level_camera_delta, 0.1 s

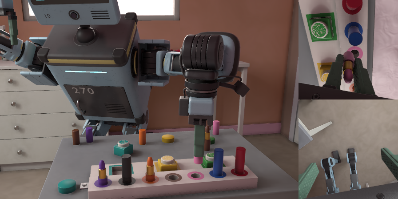R -463 44 904, 0 100 0, -98 0 22, 110. L 106 262 592, -1 100 1, -16 1 -99, 18. Base. Camera 346, 0 25 97, 100 1 0

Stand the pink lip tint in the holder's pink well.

R500500500 L493518487499506499482 B500500500
